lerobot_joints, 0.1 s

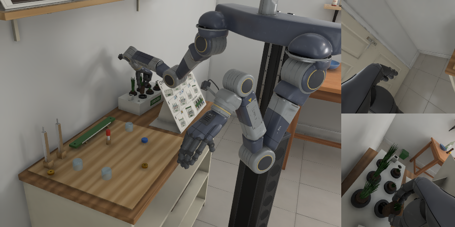R joints 87 49 -16 47 -24 -91 84, 62 -760 156, 1 1 -100, -95 -31 -1, 25, tips 15 25 125, 24 64 126, 6 64 125, -10 43 57, -22 42 52. L joints -13 26 2 126 -8 -115 5, 428 145 325, 0 0 -100, -100 0 0, 96, tips 15 12 123, 21 -106 124, 4 -106 125, -13 -107 122, -28 -104 102. Torso joints 775. Base. Camera 959 704 835, -54 -71 -45, -81 58 5
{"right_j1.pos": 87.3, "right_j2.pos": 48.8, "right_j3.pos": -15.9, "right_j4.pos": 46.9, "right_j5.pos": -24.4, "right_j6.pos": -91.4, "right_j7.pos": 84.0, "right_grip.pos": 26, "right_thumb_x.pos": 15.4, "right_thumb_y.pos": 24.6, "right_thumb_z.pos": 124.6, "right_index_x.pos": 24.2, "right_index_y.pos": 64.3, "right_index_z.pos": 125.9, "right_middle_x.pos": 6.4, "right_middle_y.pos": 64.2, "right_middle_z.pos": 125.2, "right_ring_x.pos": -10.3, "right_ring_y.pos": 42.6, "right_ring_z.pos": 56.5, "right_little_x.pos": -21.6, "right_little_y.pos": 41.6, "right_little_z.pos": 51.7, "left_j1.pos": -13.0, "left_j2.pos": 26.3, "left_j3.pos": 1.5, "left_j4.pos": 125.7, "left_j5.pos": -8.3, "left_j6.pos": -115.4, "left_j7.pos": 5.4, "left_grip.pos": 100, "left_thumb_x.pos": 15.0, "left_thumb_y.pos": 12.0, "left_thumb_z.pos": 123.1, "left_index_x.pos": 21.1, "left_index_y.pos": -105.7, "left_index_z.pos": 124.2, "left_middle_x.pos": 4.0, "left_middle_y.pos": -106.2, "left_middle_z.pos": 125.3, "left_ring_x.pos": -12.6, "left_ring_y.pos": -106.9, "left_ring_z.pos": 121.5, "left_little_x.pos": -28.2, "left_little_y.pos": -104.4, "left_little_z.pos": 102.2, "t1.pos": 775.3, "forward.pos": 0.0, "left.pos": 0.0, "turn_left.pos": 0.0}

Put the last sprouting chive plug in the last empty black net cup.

{"right_j1.pos": 87.8, "right_j2.pos": 49.5, "right_j3.pos": -15.6, "right_j4.pos": 44.2, "right_j5.pos": -24.9, "right_j6.pos": -89.7, "right_j7.pos": 85.6, "right_grip.pos": 10, "right_thumb_x.pos": 17.5, "right_thumb_y.pos": 34.7, "right_thumb_z.pos": 122.5, "right_index_x.pos": 23.2, "right_index_y.pos": 58.2, "right_index_z.pos": 124.2, "right_middle_x.pos": 6.3, "right_middle_y.pos": 61.9, "right_middle_z.pos": 124.3, "right_ring_x.pos": -10.6, "right_ring_y.pos": 42.2, "right_ring_z.pos": 56.6, "right_little_x.pos": -21.1, "right_little_y.pos": 41.6, "right_little_z.pos": 51.8, "left_j1.pos": -12.9, "left_j2.pos": 26.3, "left_j3.pos": 1.6, "left_j4.pos": 125.6, "left_j5.pos": -8.2, "left_j6.pos": -115.3, "left_j7.pos": 5.3, "left_grip.pos": 100, "left_thumb_x.pos": 15.0, "left_thumb_y.pos": 12.0, "left_thumb_z.pos": 123.1, "left_index_x.pos": 21.1, "left_index_y.pos": -105.7, "left_index_z.pos": 124.2, "left_middle_x.pos": 4.0, "left_middle_y.pos": -106.2, "left_middle_z.pos": 125.3, "left_ring_x.pos": -12.6, "left_ring_y.pos": -106.9, "left_ring_z.pos": 121.5, "left_little_x.pos": -28.2, "left_little_y.pos": -104.4, "left_little_z.pos": 102.2, "t1.pos": 775.3, "forward.pos": 0.0, "left.pos": 0.0, "turn_left.pos": 0.0}
